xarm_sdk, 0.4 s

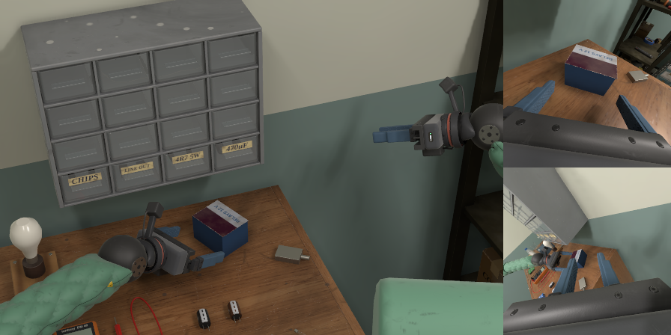R 801 -274 234, 59 76 -29, 67 -65 -35, 36. L 831 106 38, 46 -76 -46, -85 -52 0, 110. Camera -384 370 1176, 76 -24 -61, -32 -95 -2
right.set_servo_cartesian([801.4, -274.2, 233.8, -128.8, -63.0, -2.2])
right.set_gripper_position(278)
left.set_servo_cartesian([830.8, 105.5, 38.4, 179.6, -62.4, -58.0])
left.set_gripper_position(850)

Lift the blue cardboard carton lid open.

right.set_servo_cartesian([782.3, -189.3, 185.7, -149.8, -58.9, 11.3])
right.set_gripper_position(0)
left.set_servo_cartesian([856.3, 68.5, 28.3, 179.8, -63.0, -57.6])
